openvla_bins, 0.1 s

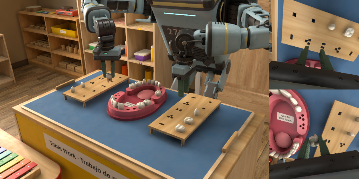R -113 -67 1205, 4 90 43, -99 -3 16, 26. L 191 8 1069, 4 90 44, -56 38 -73, 33. Base. Camera 586, -5 -90 -43

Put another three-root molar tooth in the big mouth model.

136 133 121 128 146 137 37 136 136 114 129 130 129 76 128 128 128
